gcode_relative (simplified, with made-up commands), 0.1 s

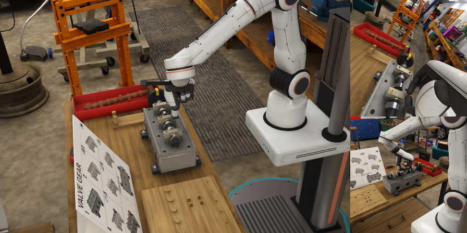R 511 -3 154, 1 0 -100, -19 -98 0, 0, tips 24 54 155, 26 79 157, 9 64 89, -14 61 80, -31 59 73. Base. Camera 758 1172 958, -17 -81 -56, -97 24 -5

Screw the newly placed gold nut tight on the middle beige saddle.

G91 G1 X1.2 Y0.7 Z0.9 A-0.2 B0.0 C-11.3 S0.0
